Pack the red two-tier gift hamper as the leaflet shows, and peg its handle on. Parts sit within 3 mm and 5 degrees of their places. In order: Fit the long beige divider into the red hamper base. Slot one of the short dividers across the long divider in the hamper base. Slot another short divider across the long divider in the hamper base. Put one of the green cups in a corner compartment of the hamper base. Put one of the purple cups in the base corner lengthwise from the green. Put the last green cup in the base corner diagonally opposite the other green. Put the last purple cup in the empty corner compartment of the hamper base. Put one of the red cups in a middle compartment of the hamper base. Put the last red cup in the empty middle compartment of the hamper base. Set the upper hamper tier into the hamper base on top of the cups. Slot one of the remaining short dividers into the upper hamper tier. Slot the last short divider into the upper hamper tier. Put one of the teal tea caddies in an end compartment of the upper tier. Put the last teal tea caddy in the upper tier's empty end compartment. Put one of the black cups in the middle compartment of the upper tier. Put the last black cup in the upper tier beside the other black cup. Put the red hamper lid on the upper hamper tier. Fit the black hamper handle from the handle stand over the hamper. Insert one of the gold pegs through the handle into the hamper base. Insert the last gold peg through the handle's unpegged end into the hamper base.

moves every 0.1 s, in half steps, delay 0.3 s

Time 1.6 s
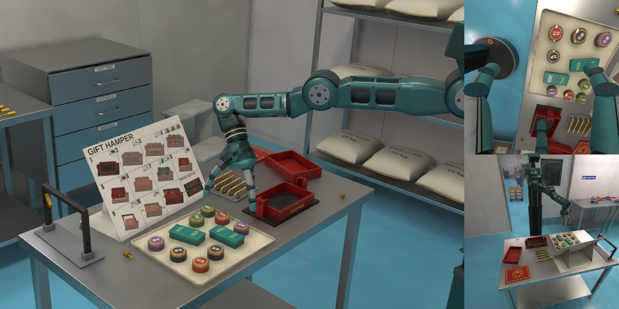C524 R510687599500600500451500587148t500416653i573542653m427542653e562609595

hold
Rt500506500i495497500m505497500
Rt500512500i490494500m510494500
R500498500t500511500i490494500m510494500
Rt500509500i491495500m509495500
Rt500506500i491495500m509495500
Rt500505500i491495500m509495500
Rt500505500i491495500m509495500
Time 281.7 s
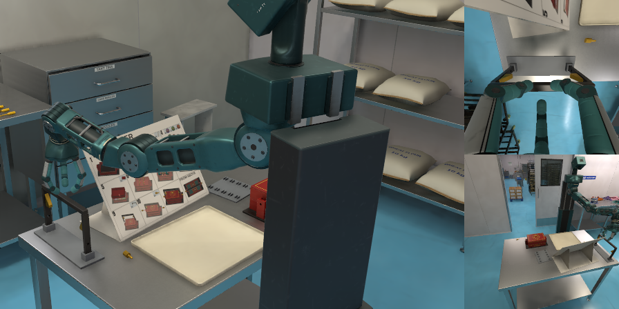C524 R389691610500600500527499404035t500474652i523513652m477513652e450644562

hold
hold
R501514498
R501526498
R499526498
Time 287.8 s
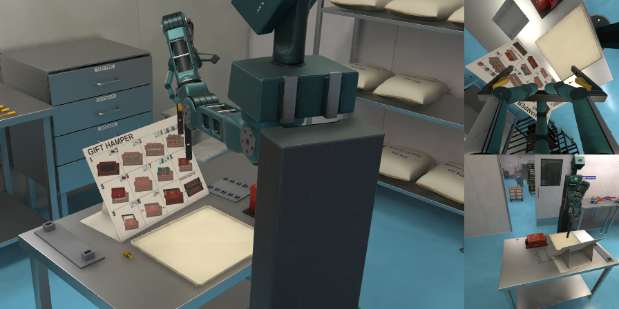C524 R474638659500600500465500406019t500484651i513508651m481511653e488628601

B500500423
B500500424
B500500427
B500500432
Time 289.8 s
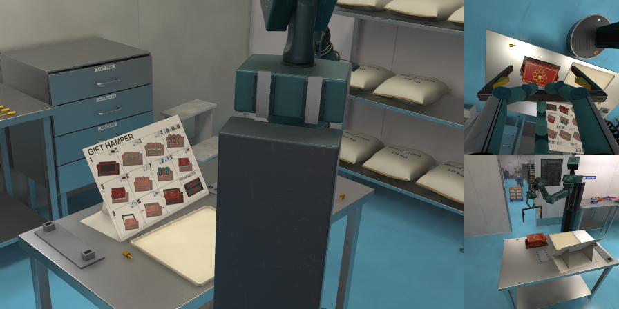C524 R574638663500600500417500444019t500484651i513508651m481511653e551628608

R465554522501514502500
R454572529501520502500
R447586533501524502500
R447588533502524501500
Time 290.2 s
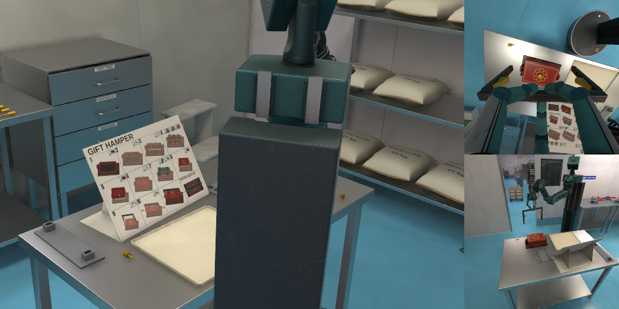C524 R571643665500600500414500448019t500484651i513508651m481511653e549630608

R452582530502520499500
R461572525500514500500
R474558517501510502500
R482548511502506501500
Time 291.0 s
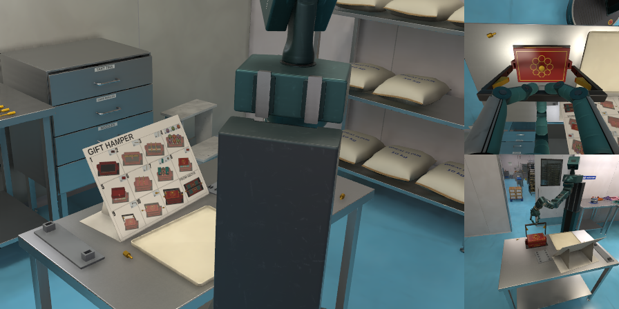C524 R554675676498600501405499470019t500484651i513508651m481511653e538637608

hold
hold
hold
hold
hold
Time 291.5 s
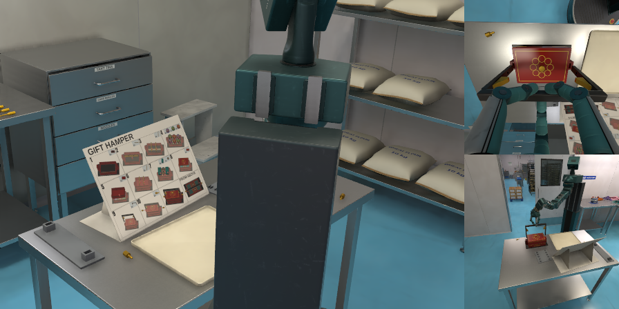C524 R554676676498600502405499470019t500484651i513508651m481511653e537639607

R501514498502500501500
R503528497
R504528499502498501500
R504522499502498501500
R502518499502500501500
R499514498
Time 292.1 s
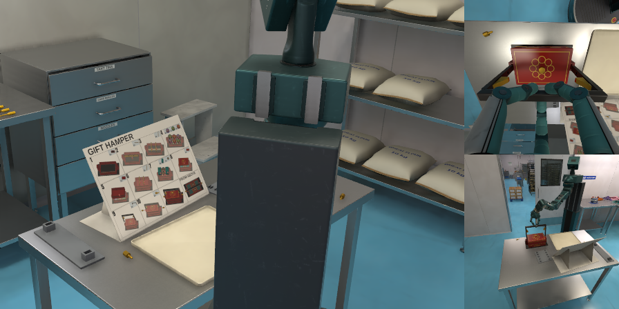C524 R554679676498600503405499470019t500484651i513508651m481511653e538642606

R499510498
R500510500
hold
hold
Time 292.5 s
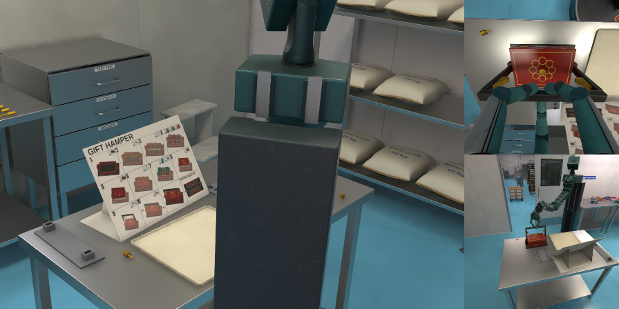C524 R555684676497600504405498469019t500484651i513508651m481511653e538645605

hold
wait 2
R500514500
R500530500
R500540500
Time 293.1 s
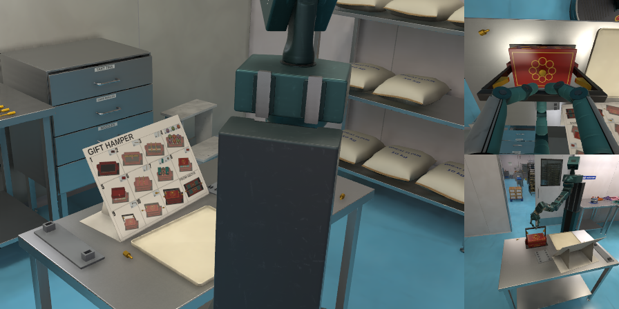C524 R555685676497600504405498469019t500484651i513508651m481511653e538646605

R500540500
R500538500500498500500
R500532500
R500522500
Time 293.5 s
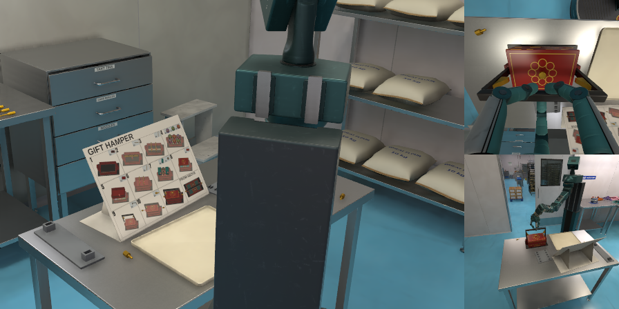C524 R555690676497600504405498469019t500484651i513508651m481511653e538648604

R500514500
R500506500
R500502500t500504498
Rt500501499i498499498m508495496
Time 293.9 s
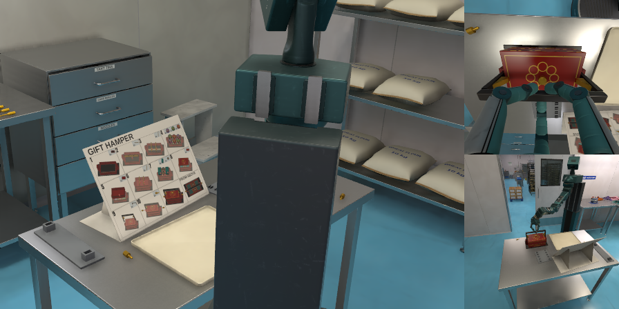C524 R555698676497600504405498468019t500484651i513508651m481511653e538650603

Rt500495500i504502500m502499498
Rt500492501i508505501m498501499
Rt500491502i508505502m498501500
Rt500493501i507504502m498501500
Rt500498500i503502501
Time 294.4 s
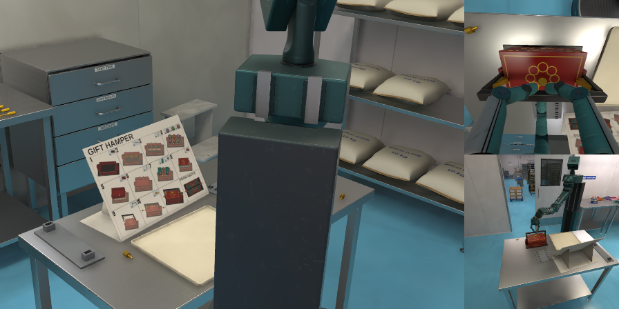C524 R555699676497600504405498468020t500483651i514508651m480511653e538650603

hold
Rt500501500
Ri499500500
hold
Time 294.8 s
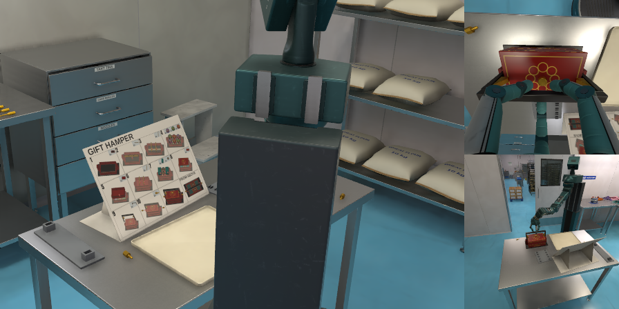C524 R555699676497600504405498468034t500474653i522512653m479512652e538650603

R500498500
R500484500
R500470500
R500470500
R500478500
R501488498
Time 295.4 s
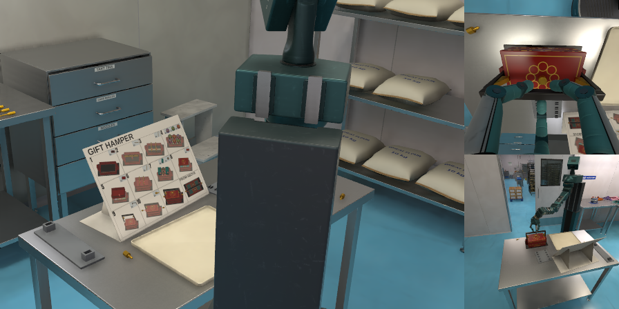C524 R555697676497600504405498468033t500475652i521512653m478513652e538650603

hold
R500500500
hold
hold
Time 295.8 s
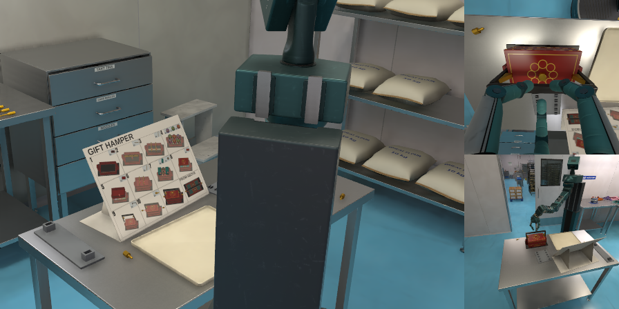C524 R555693676497600504405498468033t500475652i521512653m478513652e538649604

Rt500495502i504502502m496502502
Rt500479505i518511505m482510505
Rt500460505i537521504m464521504
Rt500452499i544525499m456525499
Rt500462495i536521495m465520495
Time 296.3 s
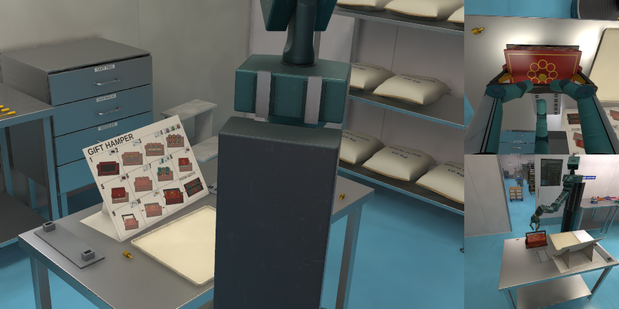C524 R555693676497600504405498468038t500472654i523513654m476514653e538649604

hold
Rt500490497
hold
hold
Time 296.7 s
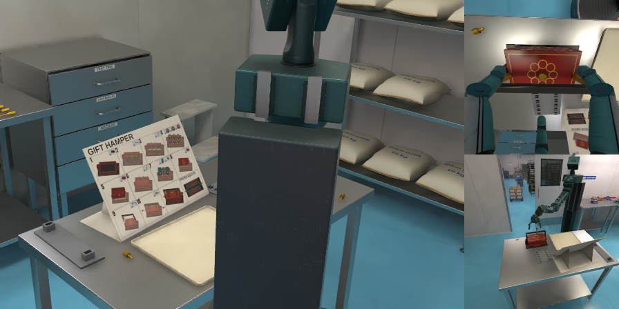C524 R555693676497600504405498468140t500422654i568539655m432539654e538649604

hold
hold
R483496490498494499500t500503500i499499500m501499500
R464490481495486497500t500508500i494497500m506497500
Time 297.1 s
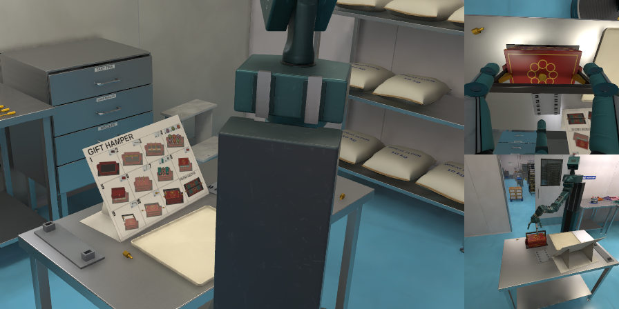C524 R555693676497600504405498468148t500415652i573542653m428542653e538649604

R449488472495480495500t500513500i490494500m510494500
R441486466493476496500t500511500i491495499m510494500
R436490463493474498500t500509500i492495499m510494500
R439494465493474498500t500505500i491495500m510494500
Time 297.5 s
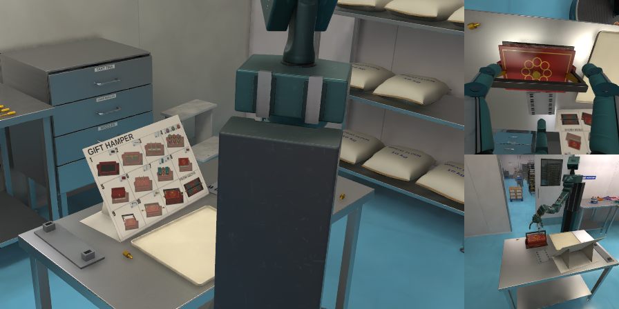C524 R550691673498600502408499462142t500421652i569540653m431540653e536651603

R439500465496474499500t500504500i490494500m510494500
R439504465496474501500t500505500i490494500m510494500
R439508465498474501500t500507500i490494500m510494500
R441512464498474501500t500508500i490494500m510494500
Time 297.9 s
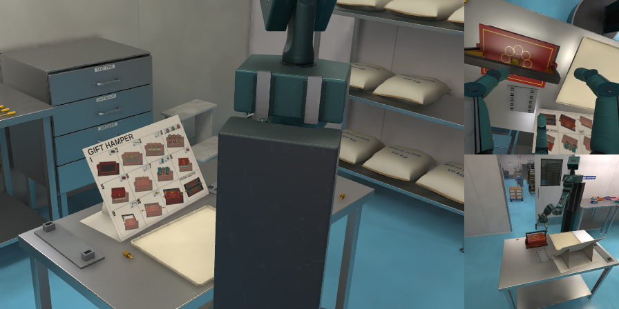C524 R536689665501600497417499445116t500432653i558533653m444532653e529659598

R441516464501474502500t500508500i490494500m510494500
R441520464501474504500t500508500i490494498m510494495
R443522464501472504500t500509500i490494493m510494490
R443522466501472502500t500509500i490494489m510494486
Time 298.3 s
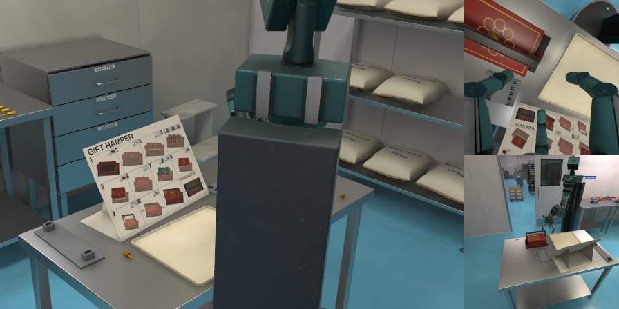C524 R524691658501600496428498431096t500439653i547527653m455526653e522666592

R443524466502472501500t500510499i489494486m510494488
R443526464503472503500t500512493i490494490m510494493
R443526464501472504500t500512489i491495495m509495497
R443526466501470502500t500512486i491495498m505497499
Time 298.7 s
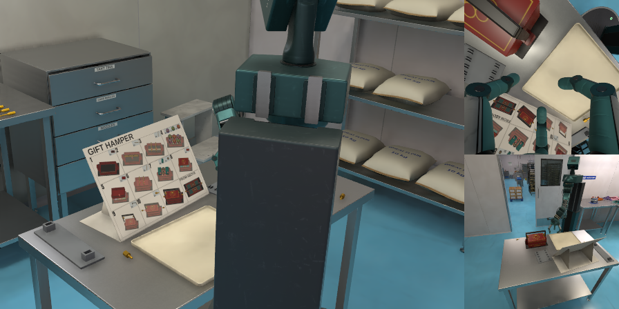C524 R509696650500600498446498416065t500451653i532519644m470518641e518674585

R445526465502470501500t500511490i495497500m505497500
R444524463502470501500t500509495i496498500m503498500
R443524464500470500500t500507498i498499500
R443526464500470500500t500505500
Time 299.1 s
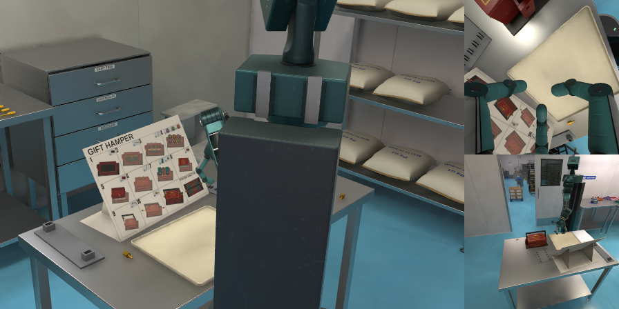C524 R497702642499600499467499406039t500467640i521512637m479512637e514680576

R443526464500472500500t500505500
R444526463500472500500t500504499i498499499m502499499
R445524465500474500500t500505498i495497497m505497497
R444524463498476501500t500501500i500500499m499500500
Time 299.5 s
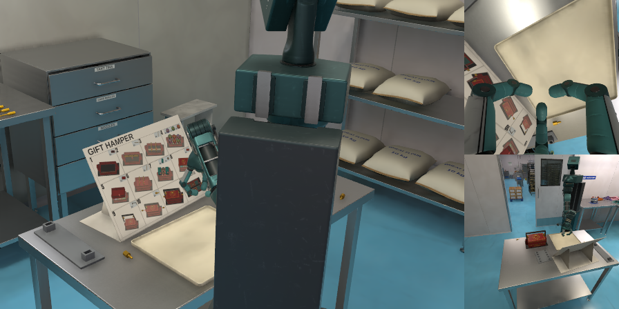C524 R484708634499600500489500401029t500475637i519511637m481511637e511684569

R443526464498478501500i501501501m499501501
R443526466500480500500
R445526465500480500500
R444526463498482501500
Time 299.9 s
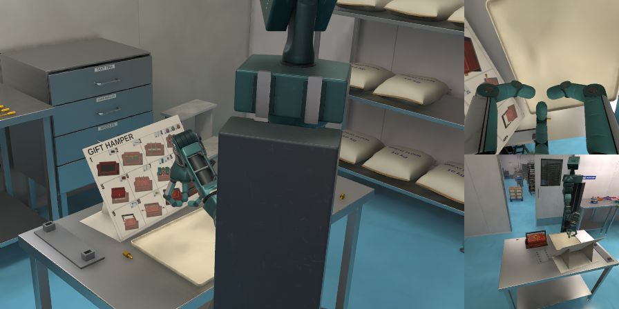C524 R473712627500600500507500400022t500480636i516509635m484509635e509687563

R443526464498482501500
R443524466498482501500
R443526466498484501500
R443526466500484500500
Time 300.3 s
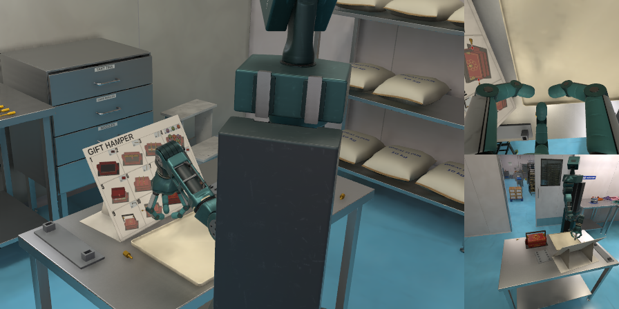C524 R459719618500600499523499403026t500479637i518510637m482510637e505688558

R444526463500484500500
R444526463498484501500
R445528465498484501500
R446528467498486501500
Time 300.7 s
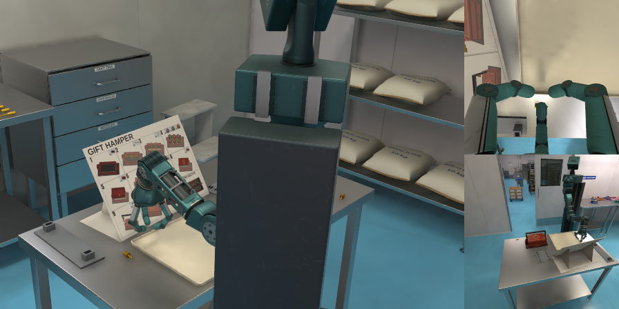C524 R448724611501600498534498406026t500479637i518511637m482510637e501687555

R455528473500488500500
R465526478501490502500
R480524489
R495520497
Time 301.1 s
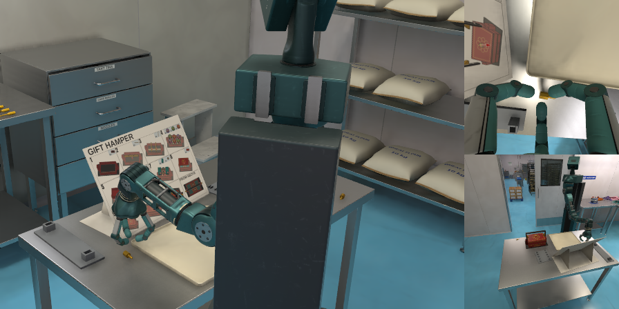C524 R434731602502600497546496411026t500479637i518511637m482510637e496685553

R502512499
hold
hold
hold
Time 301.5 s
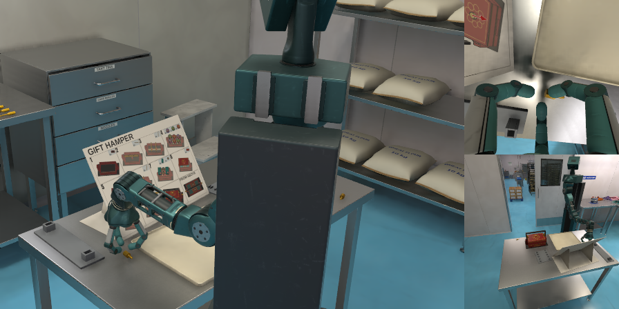C524 R430736600501600497549497413026t500479637i518511637m482510637e494684552

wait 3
R496482507500498500500
R492464510500494500500
R499458496501482502500
R507470481498474501500
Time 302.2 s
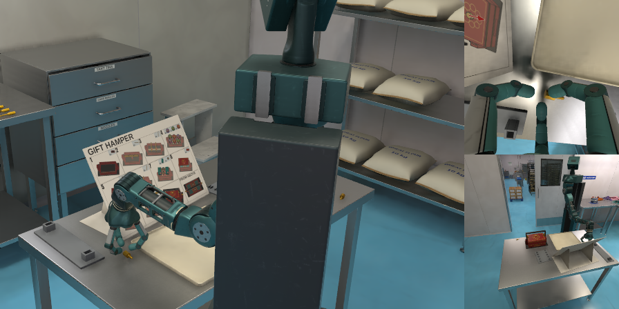C524 R431736600501600497549497413026t500479637i518511637m482510637e494685551

R508504485499476498500
R503536497499482498500
R501540502499490498500
R501526502
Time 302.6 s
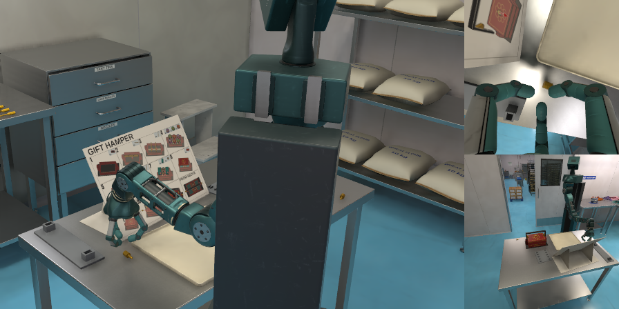C524 R430729599501600497561497421026t500479637i518511637m482510637e495685552

R500514500
R500504500501500502500
hold
hold
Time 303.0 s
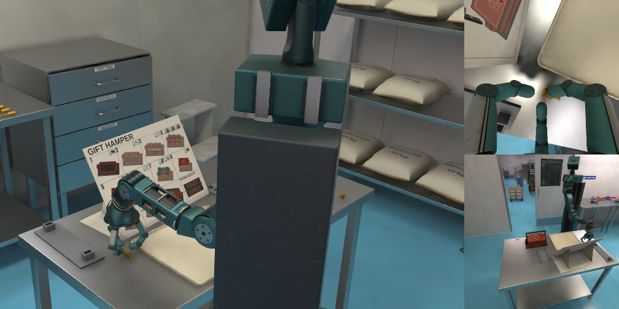C524 R431736599503600497566496425026t500479637i518511637m482510637e496686552

hold
hold
hold
R500510500
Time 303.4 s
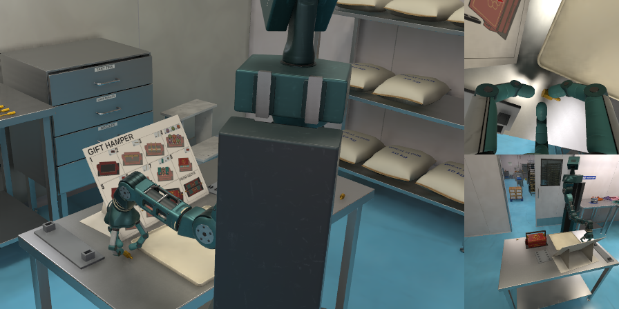C524 R431736599502600497566497425026t500479637i518511637m482510637e496686551

R500518500
R500518500500498500500
R500514500
hold
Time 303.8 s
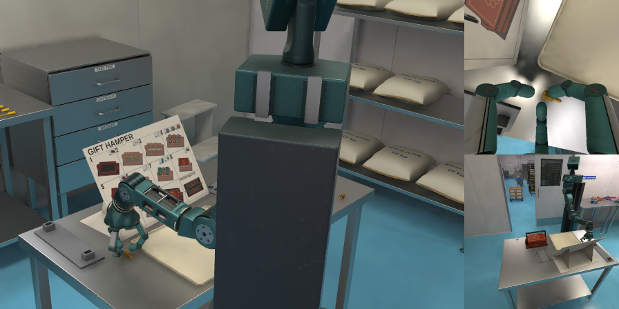C524 R431738599502600497566497425026t500479637i518511637m482510637e496686551

hold
hold
Rt500505500i496497500m504497500
hold
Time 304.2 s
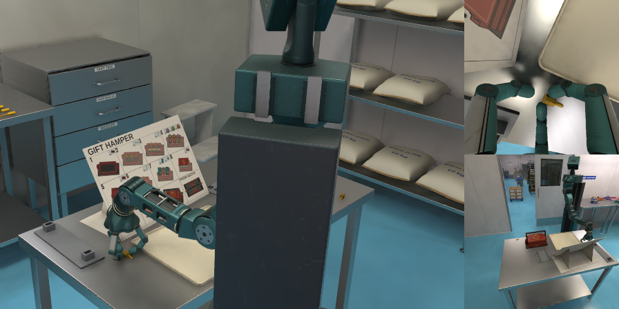C524 R431740599502600498567497426025t500479637i518510637m482510637e496686551

Rt500505500
Rt500501499i497499498m502499498
Rt500502498i496498497m504498497
hold
Rt500502499i496498498m504498498
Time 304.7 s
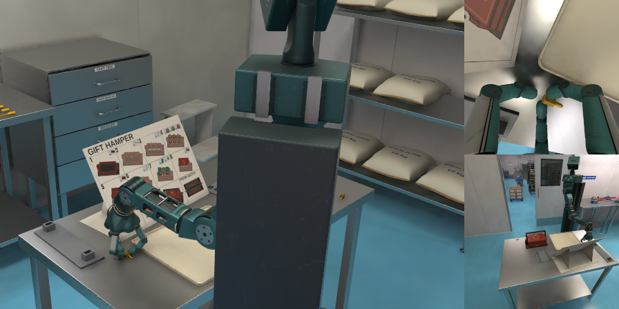C524 R431740599502600497567497426017t500484636i515508637m485508637e496686551

hold
Rm504498498
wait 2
R500488500
R500476500500502500500
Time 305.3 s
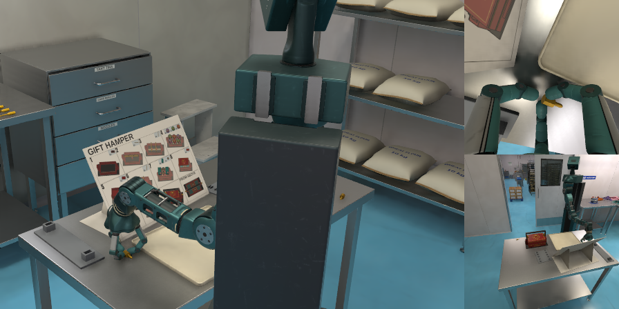C524 R431740599502600497567497426014t500486635i514508636m486508636e496686551

R499466502500514500500
R495458505502530499500
R487442514502542501500
R479428522502548501500
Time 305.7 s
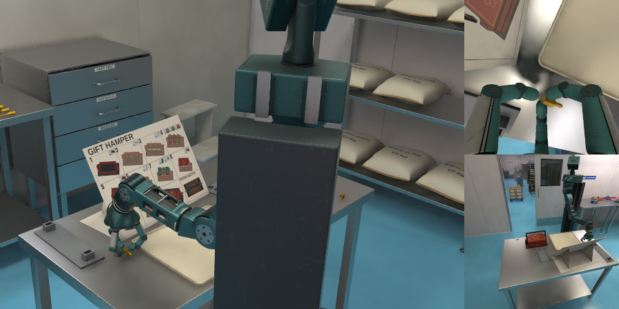C524 R431737599502600497565497424014t500486635i514508636m486508636e496686551

R476428527502548499500
R476436527502542499500
R480448524502534501500
R483458521502526499500
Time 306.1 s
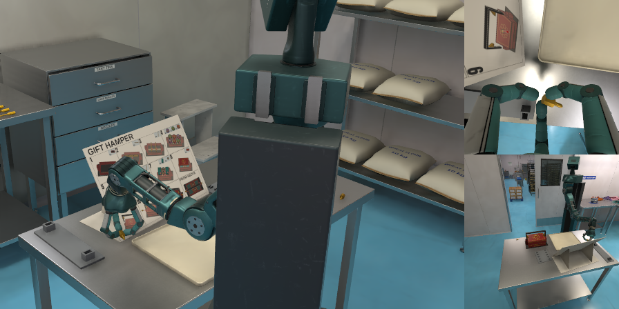C524 R427723603500600499538499407014t500486635i514508636m486508636e490681553

R488470516502518499500
R492482508500512500500
R497492503
hold
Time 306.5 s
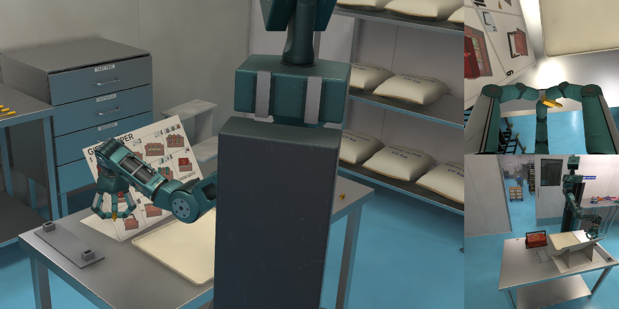C524 R423712608500600500514500401014t500486635i514508636m486508636e481672558

hold
B500500499
B500500492
B500500478
R502500501 B500500462
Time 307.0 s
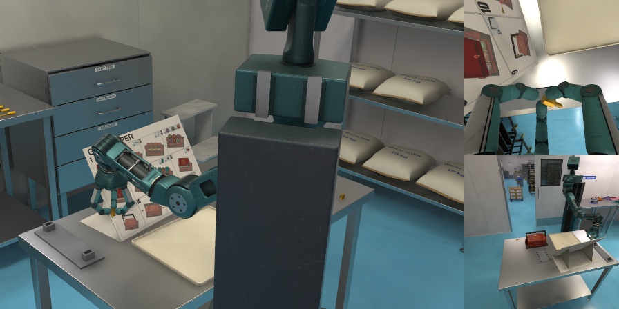C524 R422711609500600500511500401014t500486635i514508636m486508636e479669559

R505500503 B500500449
B500500440
R502500501 B500500433
B500500430
